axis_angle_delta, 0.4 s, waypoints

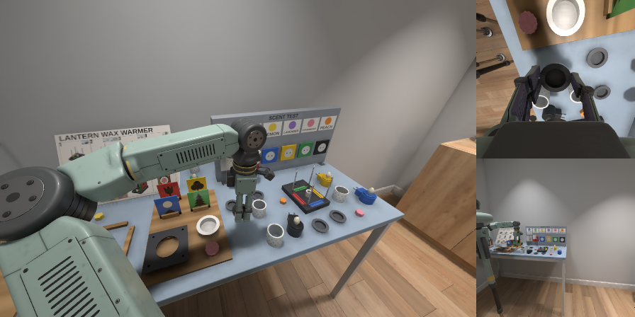R 571 -144 115, 1 5 -100, 98 -18 0, 54. Base. Camera 242 -28 499, 82 -27 -51, -31 -95 0

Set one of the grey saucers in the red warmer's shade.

position: 0.0 0.0 0.0; gripper: 5.2
base: 3.7 -3.7 0.0
